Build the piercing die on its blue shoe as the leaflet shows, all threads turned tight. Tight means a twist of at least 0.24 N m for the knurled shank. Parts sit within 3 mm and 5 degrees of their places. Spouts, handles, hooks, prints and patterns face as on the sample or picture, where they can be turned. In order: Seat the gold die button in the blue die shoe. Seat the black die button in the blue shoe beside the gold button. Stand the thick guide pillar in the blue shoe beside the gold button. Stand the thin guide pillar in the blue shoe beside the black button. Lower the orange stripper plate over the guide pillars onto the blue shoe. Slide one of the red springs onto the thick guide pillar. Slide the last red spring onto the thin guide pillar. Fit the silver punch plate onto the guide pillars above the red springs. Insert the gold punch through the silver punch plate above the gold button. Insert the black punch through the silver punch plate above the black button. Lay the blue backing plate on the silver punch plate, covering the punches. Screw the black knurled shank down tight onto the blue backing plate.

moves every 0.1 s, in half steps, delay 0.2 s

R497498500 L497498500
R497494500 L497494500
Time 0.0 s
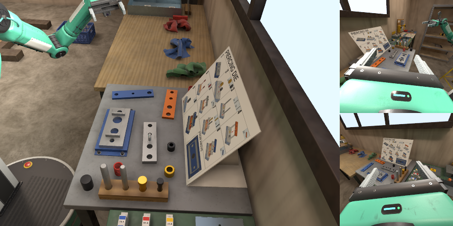C544 R426589311583515554556488418110e315636245 L444597488538507408408513463110e358658531

R497482500e500482500 L497482500e500482500
R499466499e499466501 L497466500e500466500
R497452500e501454499 L497452500e501454501
R497446500e506448494 L497444500e506452506
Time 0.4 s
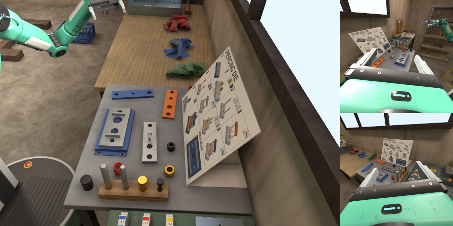C544 R426586311583515554556489418110e315634245 L445595488538507408408513463110e358656531

R497450500e504452496 L500450500e506454503
R497458500e501458499 L500458500e501460499
R497460500e500460500 L497460500e499462499
R497460500e500460500 L497460500e499462499
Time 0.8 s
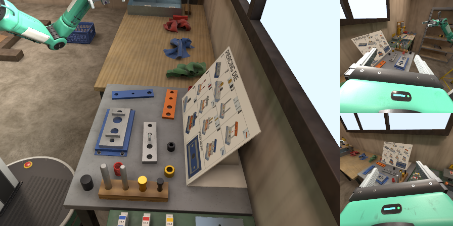C544 R426576311583515554556488418110e316624244 L445585488538507408408513463110e359646532

R497462500e499460501 L497462500e499462499
R497470500e496466504 L497470500e496466496
R497484500e496482504 L497484500e496480496
hold
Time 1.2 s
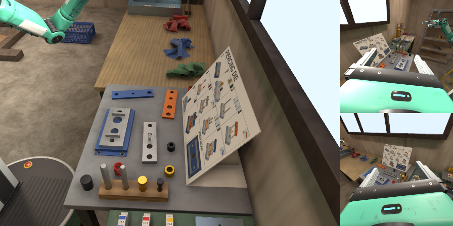C544 R426567311583515554556488418110e315615244 L445576488538507408408513463110e359638532

hold
hold
hold
L503498489500500500460
